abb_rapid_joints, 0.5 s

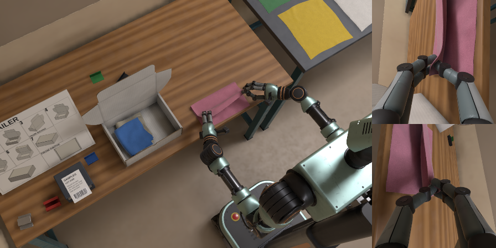R joints -5 2 94 61 -45 -48, 548 -108 860, 69 61 -39, 50 -1 87, 0, tips 0 -3 145, 12 3 148, -12 5 147. L joints -8 -3 99 47 -42 -42, 544 105 858, 74 -51 -43, -50 0 -87, 0, tips 0 7 146, 12 -2 146, -12 -5 148. Torso joints 761. Base. Camera 76 652 2476, 28 -25 -93, -56 -83 6
T_ROB_R: MoveAbsJ [-5.3,2.2,94.0,60.8,-45.3,-48.1], vmax, fine, tool0;
T_ROB_R: g_MoveTo 0.0;
T_ROB_R: Set_thumb [0.0,-3.1,145.1];
T_ROB_R: Set_index [11.5,2.7,147.6];
T_ROB_R: Set_middle [-11.5,5.4,147.1];
T_ROB_L: MoveAbsJ [-8.5,-2.7,98.7,46.9,-42.2,-41.5], vmax, fine, tool0;
T_ROB_L: g_MoveTo 0.0;
T_ROB_L: Set_thumb [0.0,6.7,145.6];
T_ROB_L: Set_index [11.5,-1.6,146.0];
T_ROB_L: Set_middle [-11.5,-5.3,147.5];
Set_torso [761.3];
Set_base [0.0,0.0,0.0];

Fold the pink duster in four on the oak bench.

T_ROB_R: MoveAbsJ [-5.7,1.9,94.4,58.9,-46.1,-46.4], vmax, fine, tool0;
T_ROB_R: g_MoveTo 0.4;
T_ROB_R: Set_thumb [0.0,6.9,140.2];
T_ROB_R: Set_index [11.5,-7.4,142.6];
T_ROB_R: Set_middle [-11.5,-3.6,143.2];
T_ROB_L: MoveAbsJ [-8.3,-2.4,98.7,45.3,-43.5,-39.3], vmax, fine, tool0;
T_ROB_L: Set_thumb [0.0,-15.7,132.5];
T_ROB_L: Set_index [11.5,13.5,137.3];
T_ROB_L: Set_middle [-11.5,14.6,137.0];
Set_base [0.2,0.1,0.0];
